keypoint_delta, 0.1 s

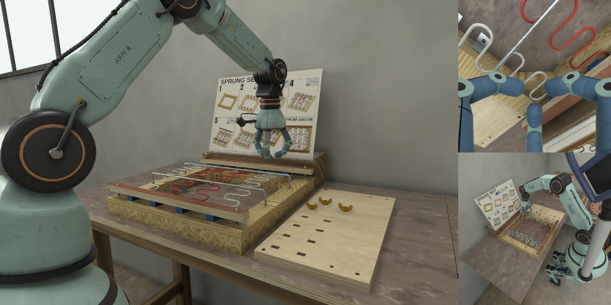R 118 178 850, -1 100 2, 34 -2 94, 25, tips 0 -21 132, 18 10 133, -18 10 132. Base. Camera 283, -1 18 98, 100 4 0

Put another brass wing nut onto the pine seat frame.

R536500461504500491496501503t500500500i500500500m500500500 B500500500
